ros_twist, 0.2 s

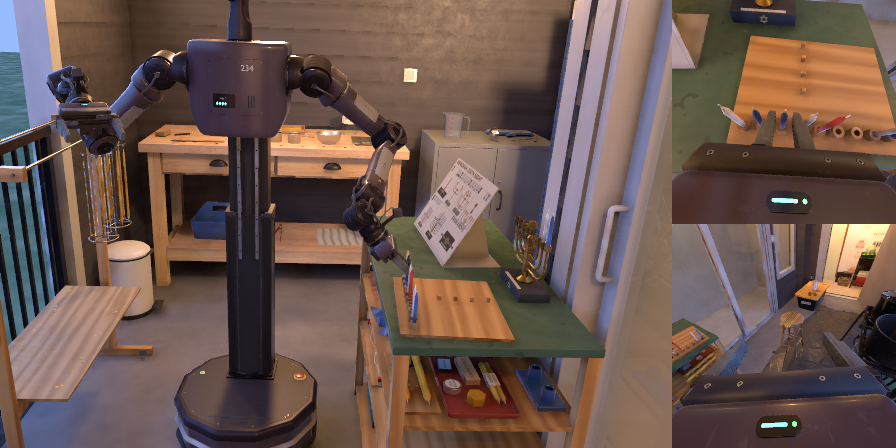R 493 -266 455, 77 54 -34, 58 -81 3, 110. L 331 510 80, 1 70 -71, 100 -2 0, 24. Base. Camera 1841 309 725, -95 0 -33, -2 100 4

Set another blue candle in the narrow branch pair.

right_twist: {linear: {x: 0.000, y: 0.000, z: 0.000}, angular: {x: 0.00, y: 0.00, z: 0.00}}
right_gripper: {position: 0.110}
left_twist: {linear: {x: 0.002, y: 0.013, z: -0.011}, angular: {x: 0.00, y: 0.00, z: 0.00}}
left_gripper: {position: 0.024}
cmd_vel: {linear: {x: 0.000, y: 0.000}, angular: {z: 0.00}}
